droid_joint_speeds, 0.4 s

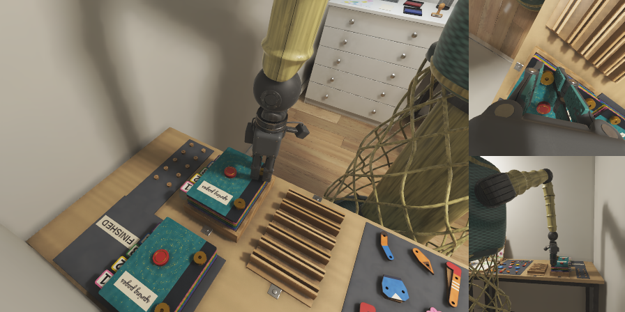R joints 119 -14 3 116 60 -4 172, 588 -116 900, 0 -1 -100, 61 79 -1, 22. Torso joints 846. Base. Camera 834 220 1375, -31 -62 -72, -91 42 3

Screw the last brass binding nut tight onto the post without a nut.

[0.00, 0.00, 0.01, 0.01, 0.00, 0.01, 0.00, 0.67, 0.000, 0.000, 0.000, 0.000]
